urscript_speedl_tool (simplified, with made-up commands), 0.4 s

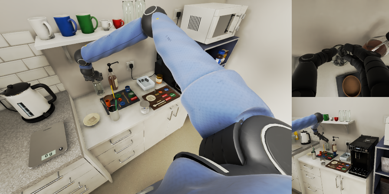R -430 564 810, -23 71 66, 94 0 33, 16, tips 0 -20 176, 15 19 178, -15 19 178. Base. Head -34 44. Camera 743, 0 69 72, 100 0 0

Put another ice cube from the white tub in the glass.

speedl(in_tool([0.001, 0.000, 0.001, 0.00, 0.00, 0.00]), a=5)
rq_move(217)
set_thumb([0.000, -0.022, 0.006])
set_index([0.000, 0.022, 0.005])
set_middle([0.000, 0.021, 0.006])
set_base([0.000, 0.000, 0.000])
set_head([0.00, 0.00])
